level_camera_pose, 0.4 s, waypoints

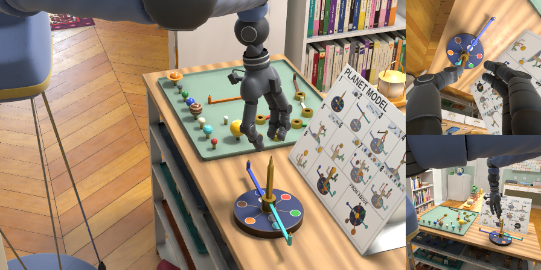R 146 851 1343, 16 98 -13, 67 -1 74, 42, tips 0 -33 177, 15 31 178, -15 31 178. Base. Camera 1047, 0 53 85, 100 1 0
R537713586516598487567499574042t500500500i500500500m500500500 B500500500

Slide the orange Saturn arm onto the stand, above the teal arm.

R536720623512599492555500583041t500501500m500499500 B500500499
